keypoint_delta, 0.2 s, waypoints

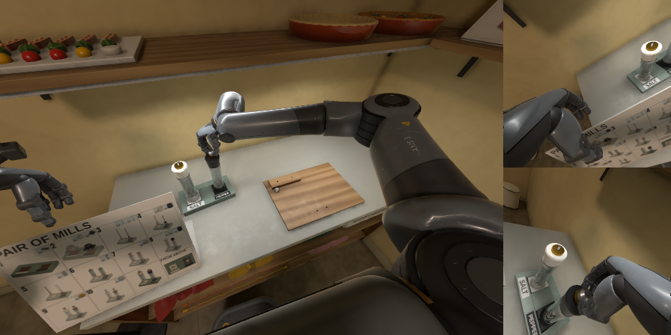R -153 423 479, 1 100 1, -85 0 53, 17, tips 16 29 123, 25 65 125, 6 62 124, -13 40 59. L -448 347 191, 18 94 -30, 50 -35 -79, 59, tips 17 -9 124, 27 -85 125, 6 -85 125, -16 -85 121. Base. Head -16 47. Camera 684, 0 73 68, 100 0 0

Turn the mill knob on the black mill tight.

R498500501483500500520500497t502510498i499493498m500498499r500500499 L500501500502498497497501504t500500500i500500500m500500500r500500500 B500500500
